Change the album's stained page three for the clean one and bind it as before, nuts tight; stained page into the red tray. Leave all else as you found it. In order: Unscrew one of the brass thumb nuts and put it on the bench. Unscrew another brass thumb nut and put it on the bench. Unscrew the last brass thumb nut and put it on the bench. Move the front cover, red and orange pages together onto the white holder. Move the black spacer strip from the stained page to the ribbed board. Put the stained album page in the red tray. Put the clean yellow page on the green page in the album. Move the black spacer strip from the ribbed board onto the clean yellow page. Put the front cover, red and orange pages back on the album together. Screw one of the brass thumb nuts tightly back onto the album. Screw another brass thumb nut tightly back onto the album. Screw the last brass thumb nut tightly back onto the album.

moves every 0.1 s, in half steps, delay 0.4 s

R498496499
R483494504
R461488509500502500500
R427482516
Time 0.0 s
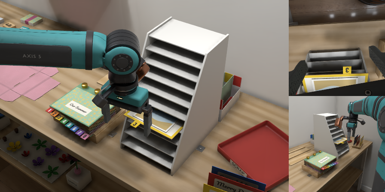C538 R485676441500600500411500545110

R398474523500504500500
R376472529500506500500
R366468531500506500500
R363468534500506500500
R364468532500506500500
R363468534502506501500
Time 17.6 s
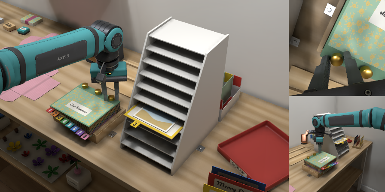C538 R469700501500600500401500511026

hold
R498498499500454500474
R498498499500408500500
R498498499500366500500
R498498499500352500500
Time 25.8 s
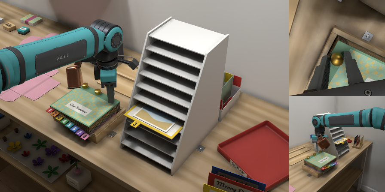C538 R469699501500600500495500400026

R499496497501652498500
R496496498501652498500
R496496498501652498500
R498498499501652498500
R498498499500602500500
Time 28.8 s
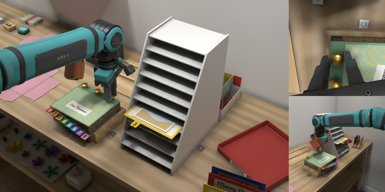C538 R469699501500600500455500411026

R498496499501652498500
R498496499500652500500
R498496499500626500500
R496498498500582500500
hold
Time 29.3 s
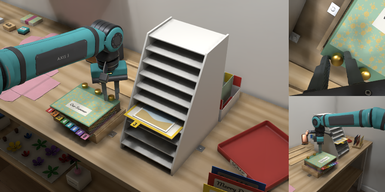C538 R469700501500600500400500495026

R496498498501512498500
hold
hold
R498496499500454500474
R498496499500406500500
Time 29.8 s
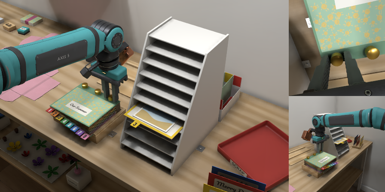C538 R469700501500600500418500558026

R498496499500366500500
R498496499500352500500
R498496499500350500500
R498496499500348500500
R498496499500348500500
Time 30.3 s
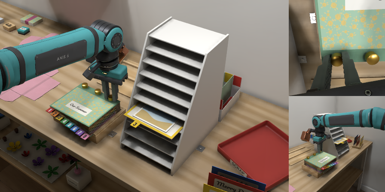C538 R469700501500600500406500534020

R498496499500348500500
R498496499500348500500
R498496499500348500500
R498496499500348500500
R498496499500348500500
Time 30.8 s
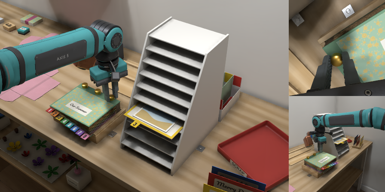C538 R469700501500600500423500437020

R498496499500348500500
R498496499500364500500
R498496499500440500500
R496496498500532500510
R496496498500606500506
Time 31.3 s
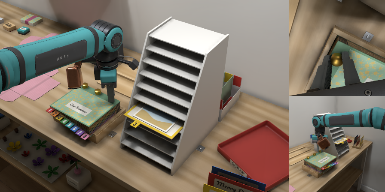C538 R469699501500600500526500404020

R498496499500640500500
R498498499500650500500
R498498499500652500500
R498498499500652500500
R499498497500652500500
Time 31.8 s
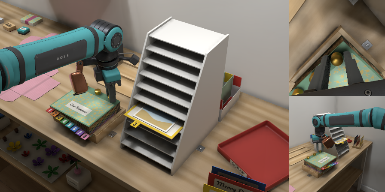C538 R469699501500600500515500401026

R499498497500652500500
R499498497500652500500
R498496499500652500500
R498496499501652498500
R498498499501652498500
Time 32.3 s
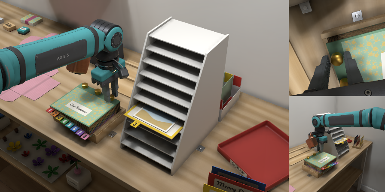C538 R469699501500600500422500437026

R496498498501636498500
R496498498501560498500
R498496499500468500474
R498496499500394500500
R498496499500360500500
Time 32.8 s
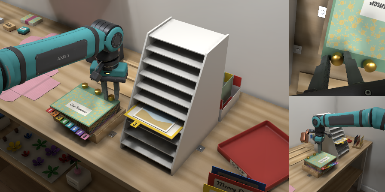C538 R469699501500600500403500526026

R498496499500350500500
R498496499500348500500
R498496499500348500500
R498496499500348500500
R498496499500348500500
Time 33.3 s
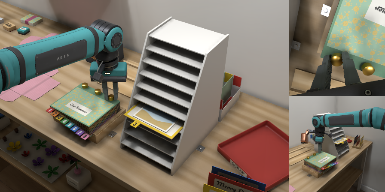C538 R469699501500600500400500494020

R498496499500348500500
R498496499500348500500
R498496499500348500500
R498496499500348500500
R498496499500362500500
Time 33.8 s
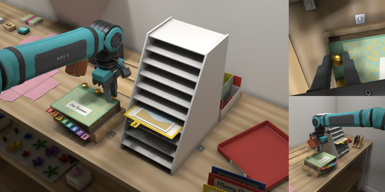C538 R469699501500600500464500407020

R498496499500440500500
R496496498500532500510
R496496498500606500506
R496496498500640500500
R498498499500650500500
